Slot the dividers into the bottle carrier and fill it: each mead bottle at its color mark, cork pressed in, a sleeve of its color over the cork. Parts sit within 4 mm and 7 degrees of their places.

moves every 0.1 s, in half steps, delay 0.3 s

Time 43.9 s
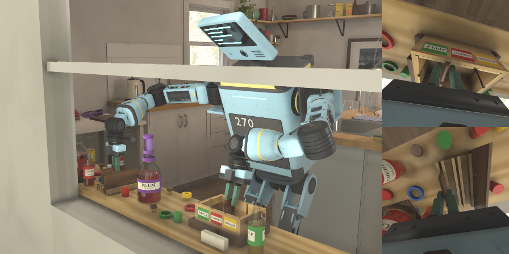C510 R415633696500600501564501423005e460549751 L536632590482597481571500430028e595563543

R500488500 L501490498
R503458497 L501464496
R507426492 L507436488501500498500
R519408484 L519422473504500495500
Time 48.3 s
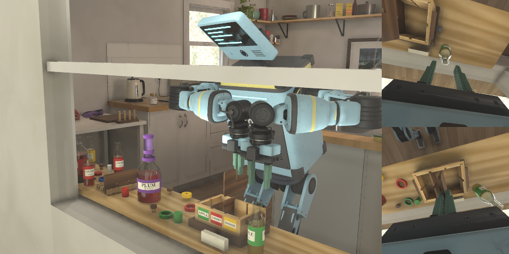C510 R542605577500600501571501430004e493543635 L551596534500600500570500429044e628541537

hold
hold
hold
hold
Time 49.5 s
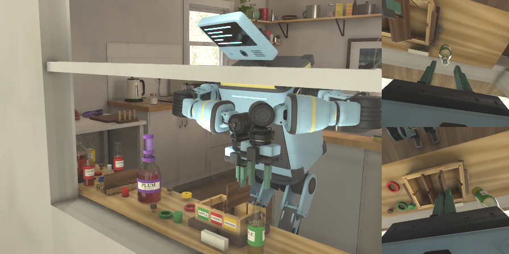C510 R542611576500600500571500430004e494547635 L551596534500600500570500429044e628541537

R500538500
R500540500
R500540500
R500542500
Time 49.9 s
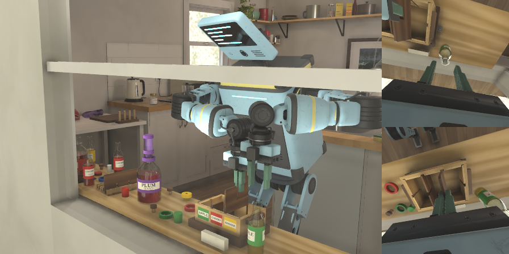C510 R541616577500600500571500430004e494550635 L551596534500600500570500429044e628541537

R500540500
R500540500
R500536500e507512498
R500528500
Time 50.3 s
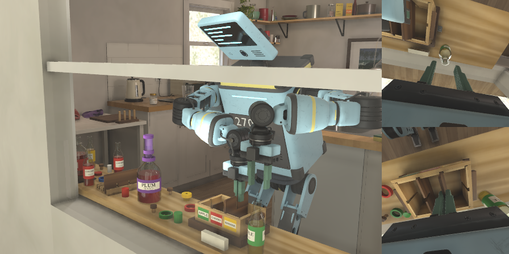C510 R541625576500600500571500430004e495555636 L551596534500600500570500429044e628541537

R500514500
hold
hold
hold
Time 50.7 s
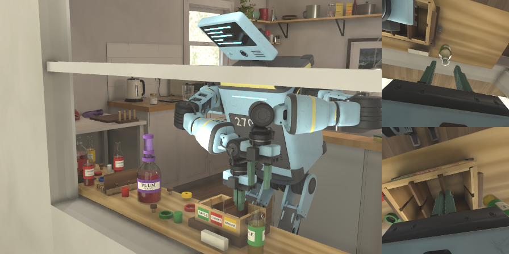C510 R541633576500600500571500430004e496558635 L551596534500600500570500429044e628541537

hold
R500500500500500500500
hold
hold
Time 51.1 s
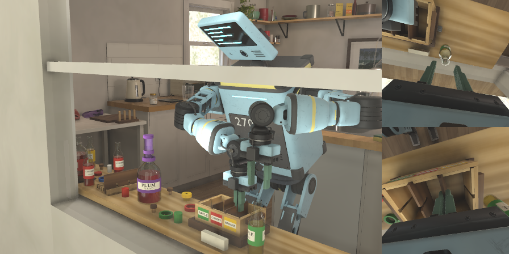C510 R541633576500600500571500430004e496558635 L551596534500600500570500429044e628541537

hold
R500500500500500500522
R500502500
hold
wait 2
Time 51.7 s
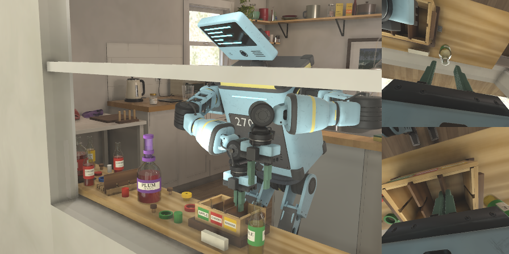C510 R541633576500600500571500430016e496558635 L551596534500600500570500429044e628541537

hold
R500486500 L500506500
R499458502 L500520500
R490440515 L502528501
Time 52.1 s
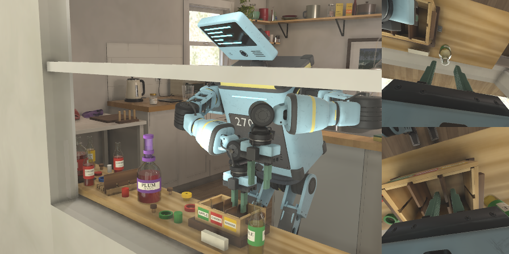C510 R541633576500600500571500430026e496559635 L551596534500600500570500429044e628541537

R469448546 L502520501
R453464572501502498500e420470544
R445482586e416476555
R443492591502502501500e419484563
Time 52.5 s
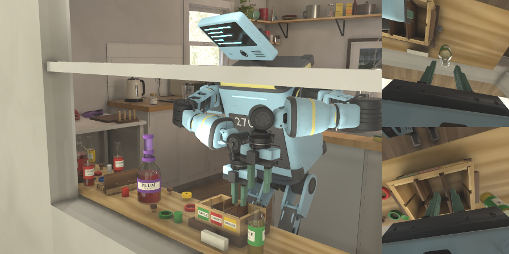C510 R540624579499600499571500430026e490553638 L552600534500600500570500429044e628542537

R442498593e424488567 L500500500
R442498593502502501500e428488573
R442498593e433490579
R440498593500502500500e437490583
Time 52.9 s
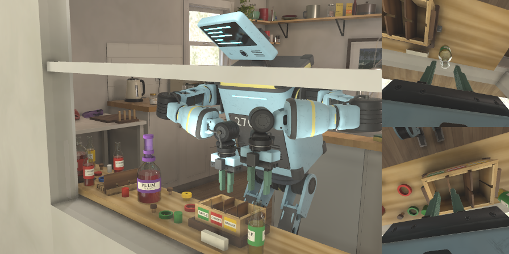C510 R530620595500600499570500429026e476550647 L551600534500600500570500429044e628542537

R440500593e444492588
R440498593502502501500e448490594
R441496591502502501500e455486598
R439498590502502501500e460488607
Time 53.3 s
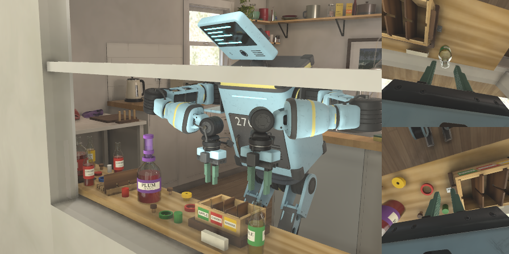C510 R518620615500600499569500428026e462547664 L551600534500600500570500429044e628542537

R437496589e468490614
R437498589502502501500e476490622
R435498588e488492624
R434496586500502500500e498492632
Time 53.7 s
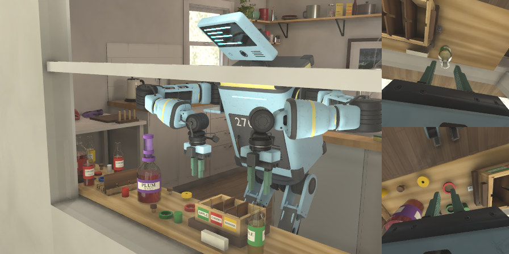C510 R505619635500600500568500427026e451545686 L551600534500600500570500429044e628543537

R430498586502502501500e507494636
R427496583501502503500e519492632
R426496580
R424496580502504501500
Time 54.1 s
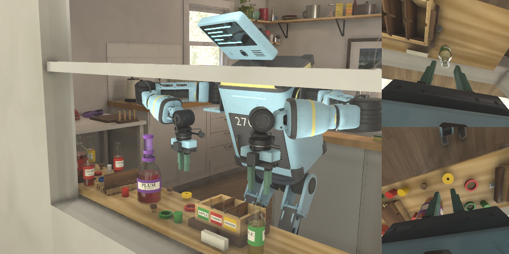C510 R490618656501600500567499426026e449543721 L551600534500600500570500429044e628543537

R419496576
R413496569
R409496561500502500500
R406496553
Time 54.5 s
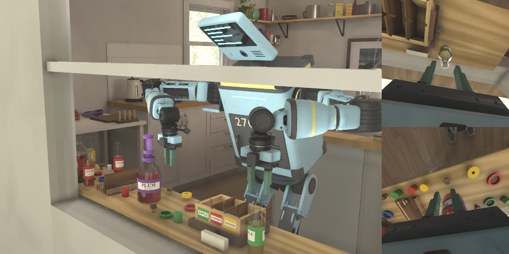C510 R476617671500600500566500425026e455543742 L551600534500600500570500429044e628543537

R402494541
R399496523501502503500
R404500499
R422508485
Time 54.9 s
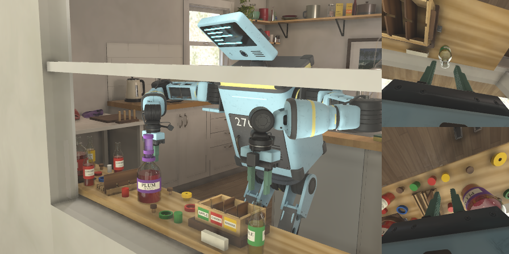C510 R455616686501600500565499424026e465544760 L551600534500600500570500429044e628543537

R452524485
R480532492e486496480
R494520498
hold
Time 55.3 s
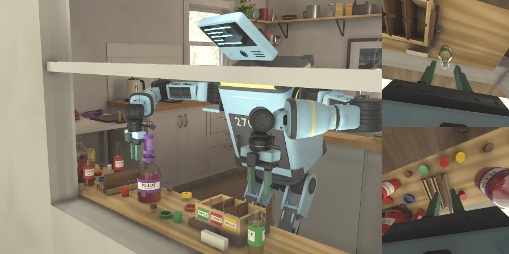C510 R438617686500600500564500423026e463544756 L551600534500600500570500429044e628543537

hold
hold
hold
R502524501 L495520496
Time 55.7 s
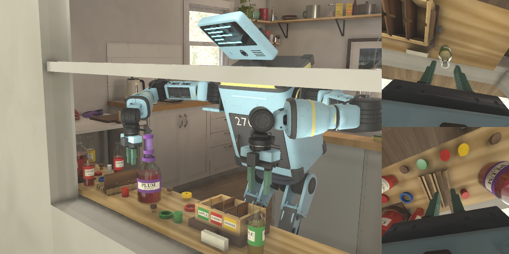C510 R435621685500600500564500423026e461543753 L551600534500600500570500429044e628542537

R503544499 L493540491
R503548499 L494548493
R501538498 L497538497
R500530500 L500534500
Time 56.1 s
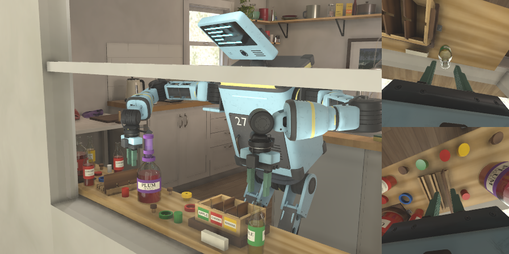C510 R435626685500600500564501423026e460544752 L551604533500600500570500429044e627544537

R500526500 L502528501
R500516500 L500518500
L500506500
hold
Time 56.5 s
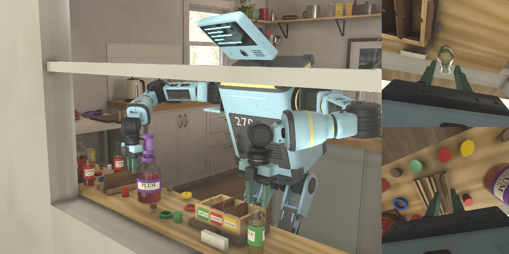C510 R435632685500600500564500423026e459545751 L550611533500600500570500429044e626546537

hold
hold
R500500500500500500474 L500500500500500500468
hold
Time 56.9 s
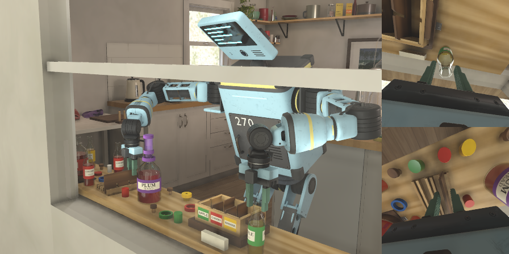C510 R435633685500600500564500423026e459545750 L550613533500600500571500429044e626547537

hold
hold
hold
hold
hold
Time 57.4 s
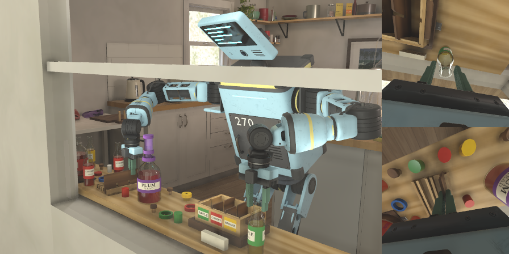C510 R435633685500600500564500423004e459545750 L550613533500600500570500429044e626547537

hold
R500494500 L500494500
R504468500 L498470506
R508436501 L496438511
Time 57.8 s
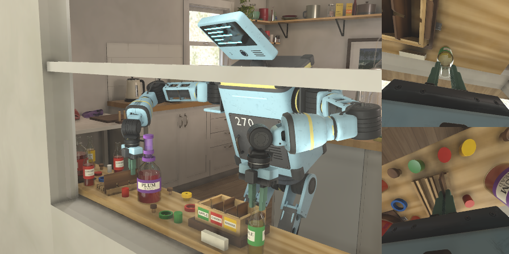C510 R435633685500600500564500423004e459545750 L550613533500600500570500429025e626547537

R516410504498496499500 L493412519
R524398505501494498500 L493402523
R533394498501490498500 L492404527e494458500
R538396491500488500500 L492414525e491460501
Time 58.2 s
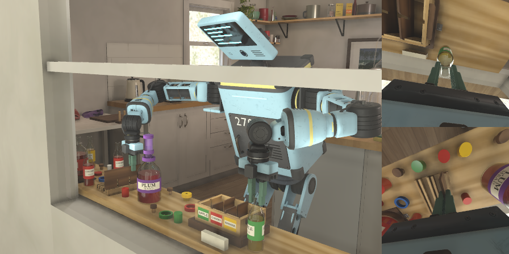C510 R436627685499600500564500423004e460544753 L550607534500600500570500429025e627545537

R538400485500486500500 L494434521e491472501
R538398480500486500500 L494450515e491482501
R538398479501486498500 L497476507e496490500
R537398476501484498500
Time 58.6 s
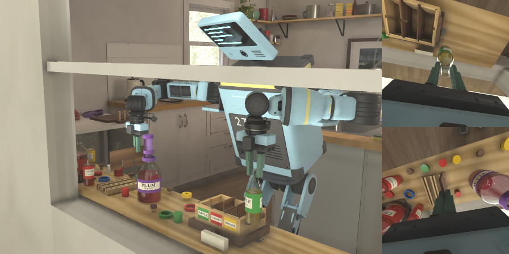C510 R443605685500600500569500428004e464542758 L549587539500600500570500429025e625537537

R536398473501484498500e483464472 Le500496500
R537400472500484500500 L500498500
R539404466500482500500
R547416458500478500500
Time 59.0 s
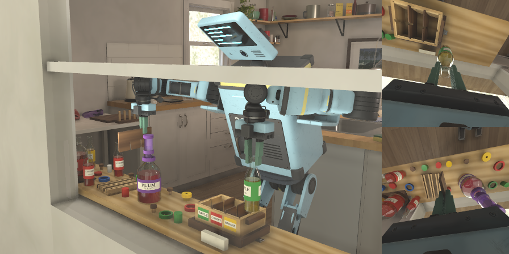C510 R450583680500600500577500436004e462538755 L548581541500600500570500429025e624535537

R558438445500470500500
R567464432498466499500e480454430
R570490424499464497500e482456424
R569510422501462498500
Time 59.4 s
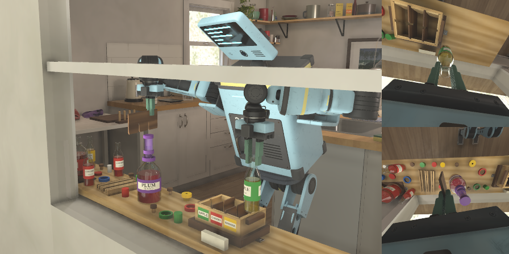C510 R459562673500600500585501447004e458529746 L548581541500600500570500429025e624534537

R567528421500462500500
R566540420498464499500
R563546422498464499500e492490405
R563548422498464499500
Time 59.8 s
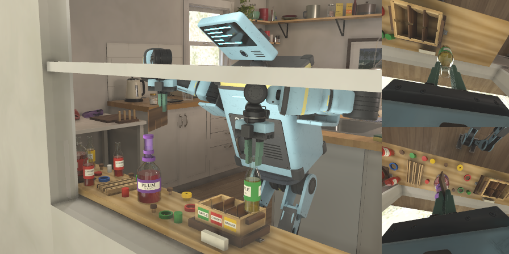C510 R473559658500600501596500471004e454520730 L548581541500600500570500429025e624534537

R561548421498464499500
R559550420498464499500
R557550419498466499500e515510396
R557550419498466499500
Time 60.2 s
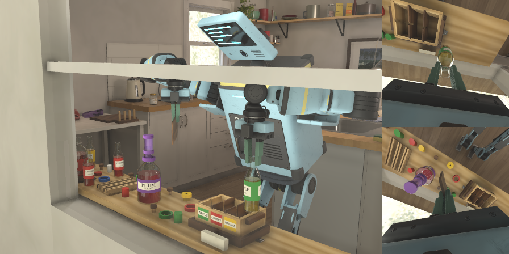C510 R487568641500600501600500498004e452518708 L548581541500600500570500429025e624534537

R557550419498464499500
R559548420498464499500
R557548421498466499500
R557550419498466499500e547526409
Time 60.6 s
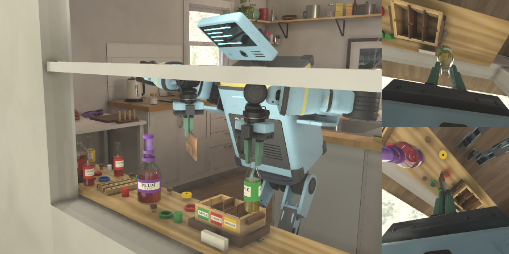C510 R501580621500600501596500527004e456522680 L548581541500600500570500429025e624535537

R555550421497466501500
R554552422497466501500
R549558429498468499500
R540560441498474499500
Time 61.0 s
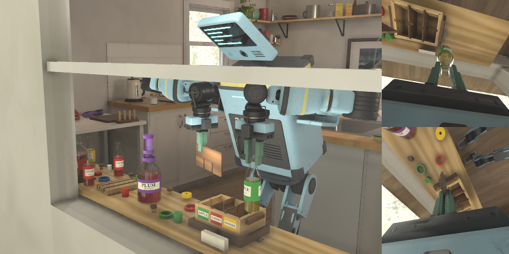C510 R512589606500600501587499549004e463527665 L548581541500600500570500429025e624534537

R528554457498482499500
R517542474497490501500
R506524490499496502500e513508488
R501508498500498500500e503498497
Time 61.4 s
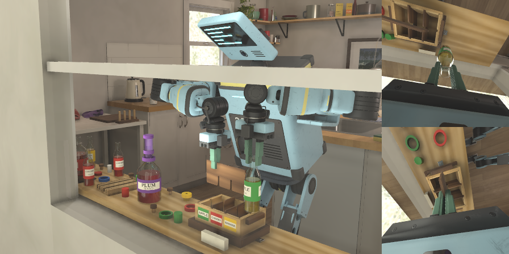C510 R523603590500600500573499569004e476537648 L548581541500600500570500429025e624534537

hold
hold
hold
hold
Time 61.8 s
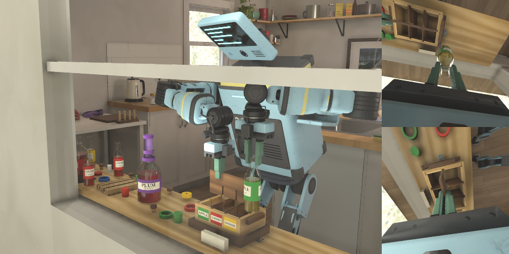C510 R525607588500600500570500571004e477538646 L548581541500600500570500429025e624535537

hold
R499514502
R500528504500502500500
R500538504
R501542503
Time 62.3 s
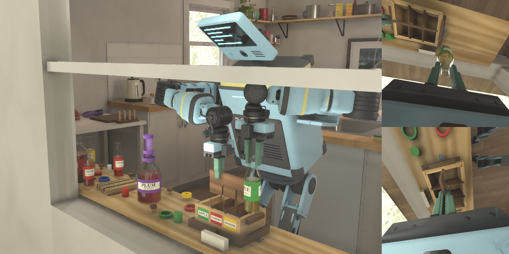C510 R524607588500600500570500571004e477539646 L548581541500600500570500429025e624534537

R500544500
R500544500
R500546500
R500546500e508520497
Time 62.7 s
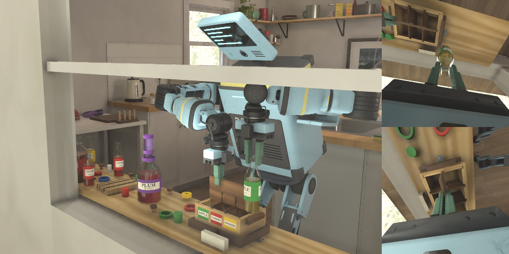C510 R524614588500600500571500571004e477543646 L548581541500600500570500429025e624534537

R500544500e508518497
R500544500
R500542500
R498532499
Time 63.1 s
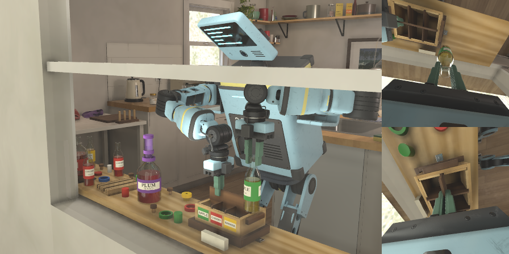C510 R525624588500600500571500571004e478548645 L548581541500600500570500429025e624534537

R498516499
hold
hold
hold
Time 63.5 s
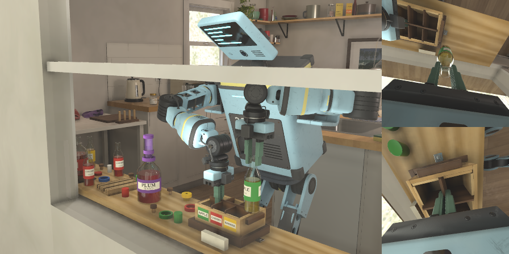C510 R525632588500600500570500571004e480553645 L548581541500600500570500429025e624534537

hold
R500502500500500500540
hold
hold
hold
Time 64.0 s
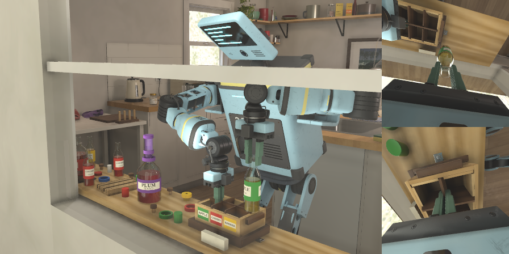C510 R525633588500600500570500571005e480553645 L548581541500600500570500429025e624534537

hold
hold
hold
hold
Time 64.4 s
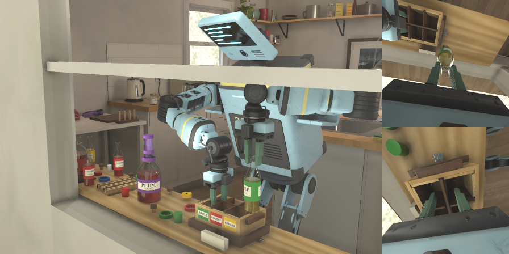C510 R525633588500600500570500571044e480553645 L548581541500600500570500429025e624534537

R499496502 L499496504
R497470503 L485496522
R495442507 L469496546
R485422522e471446519 L455496566
R475416542 L445494579
R462424558 L441492584
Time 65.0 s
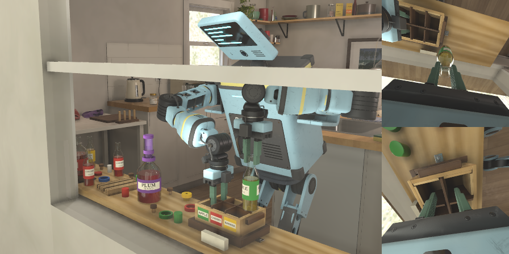C510 R524629588500600500570500571044e479552645 L546580544500600500570500429025e623534537

R454442572500500500500 L441494584
R449452581 L444496583e422488517
R446456584 L444498583e423486521
R446458584 L447506576
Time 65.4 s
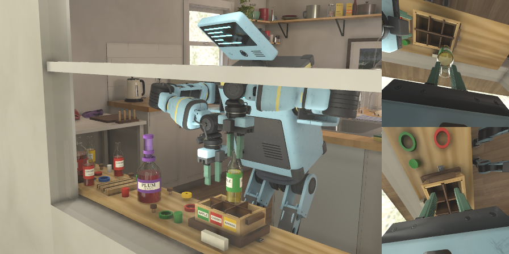C510 R517611600500600500571500571044e467539656 L533580563500600500570500429025e605533539

R447460585e456468590 L454518568
R447460585e463468595 L468524550
R446460584 L479524531
R444458583 L490514515
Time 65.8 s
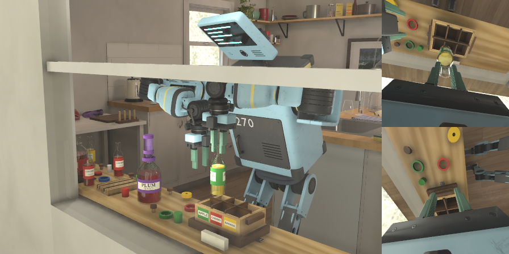C510 R507603616501600499571500571044e458534670 L523581578500600500570500429025e593531542

R444460583501500503500
R443458581 L500498500
R441460580e499486613
R439460579
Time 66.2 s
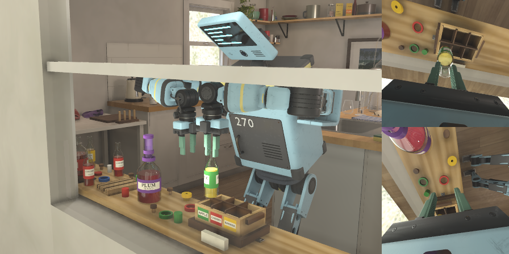C510 R494593637500600499571500571044e450529699 L519585584500600500570500429025e585533545

R437462578
R433472579
R427480577
R424504569
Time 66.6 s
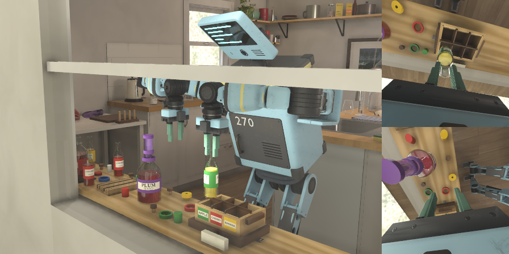C510 R482585654500600500571500571044e451528724 L519585584500600500570500429025e585533545

R422528562
R426546546
R433552529
R444548512
